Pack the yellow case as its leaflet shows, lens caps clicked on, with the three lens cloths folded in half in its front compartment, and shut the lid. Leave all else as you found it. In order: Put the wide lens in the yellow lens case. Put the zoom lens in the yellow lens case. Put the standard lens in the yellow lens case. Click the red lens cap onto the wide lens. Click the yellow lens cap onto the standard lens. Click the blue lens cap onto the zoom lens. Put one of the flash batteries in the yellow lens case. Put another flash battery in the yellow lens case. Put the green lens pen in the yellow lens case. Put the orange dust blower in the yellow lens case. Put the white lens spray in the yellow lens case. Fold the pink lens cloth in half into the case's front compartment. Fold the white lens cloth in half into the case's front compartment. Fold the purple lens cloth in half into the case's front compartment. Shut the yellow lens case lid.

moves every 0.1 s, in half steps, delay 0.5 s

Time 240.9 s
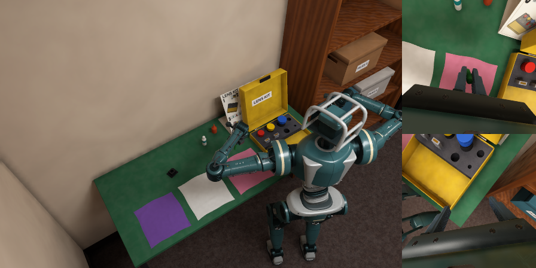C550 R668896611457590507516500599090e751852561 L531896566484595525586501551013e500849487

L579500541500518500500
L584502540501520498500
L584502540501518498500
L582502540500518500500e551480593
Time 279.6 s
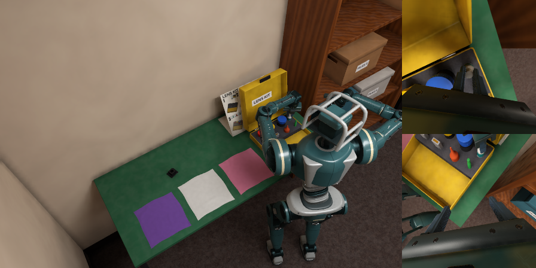C550 R668896611457590507516500599090e751851561 L627920638502598518599499490017e571850579

hold
hold
L500494500
L501486498
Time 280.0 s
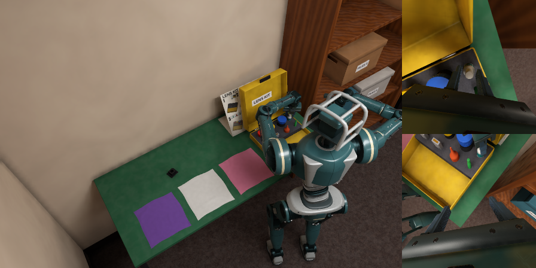C550 R668897611457590507516500599090e751850561 L627920638502598518599499490033e571849579

L499468496
L499450491
L499440485
L497436476499500502505
L494436460
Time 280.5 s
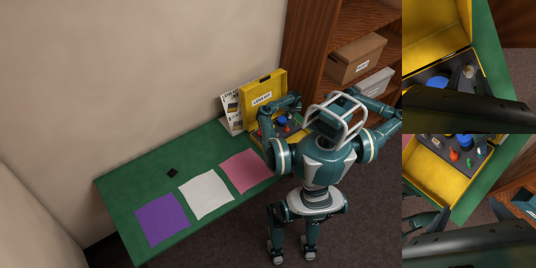C550 R668896611457590507516500599090e751851561 L627919638502598518599499490033e571848579

L492442447498502499506
L487454445498508499500
L482466448496514501500e460470487
L477482456494524504500
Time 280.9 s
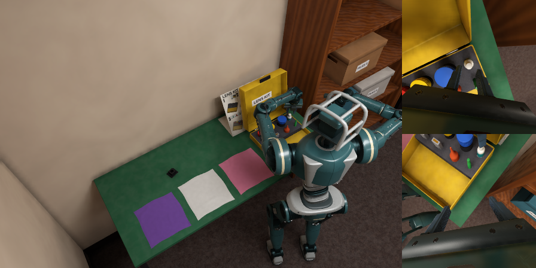C550 R668896611457590507516500599090e751850561 L627908636502598519599500490033e568843579

L473494468494530504500
L471500473492534504500
L469502473492534504504
L469500473492534504500
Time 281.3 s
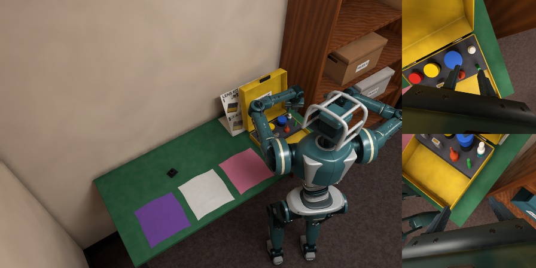C550 R668896611457590507516500599090e751851561 L625897625503598518599500486041e559836577

L471500473492534504500
L471500473492536504500
L471500473494534504500
L471500473494534504500
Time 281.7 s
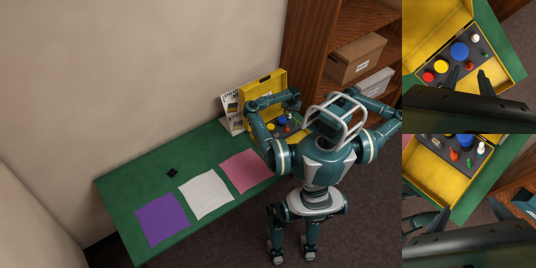C550 R668896611457590507516500599090e751851561 L619895619503599514594502467041e552833574

L468500475494534504503e477496488
L468500475492534504500e475492485
L470500475492534504505
L472500476494532504500
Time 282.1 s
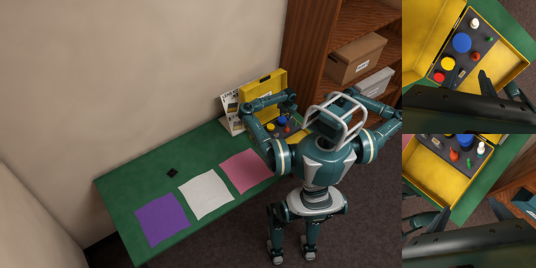C550 R668896611457590507516500599090e751851561 L613895613503600508582502443045e545834572

L475498479495526503500
L484500486497518503500
L492500493497510501500
L497500497
